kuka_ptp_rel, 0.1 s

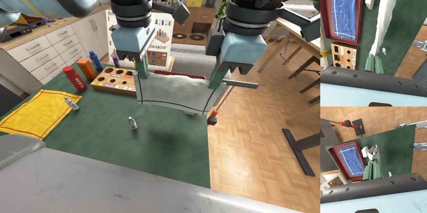R joints 148 25 -91 104 -65 94 -10, 437 -72 237, 8 -1 -100, -100 1 -8, 2. L joints 142 32 -84 108 111 -100 -13, 441 114 235, 7 0 -100, -100 2 -7, 2. Torso joints 380. Base. Head 12 52. Camera 197 15 415, 60 13 -79, 21 -98 0

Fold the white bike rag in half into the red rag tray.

R: PTP_REL {A1 -0.49, A2 -0.70, A3 -0.32, A4 -2.67, A5 -1.32, A6 -0.04, A7 -2.47}
R: GRIP(2.7)
L: PTP_REL {A1 -0.01, A2 -0.72, A3 -0.75, A4 -2.56, A5 -1.31, A6 -0.09, A7 -2.23}
L: GRIP(0.0)
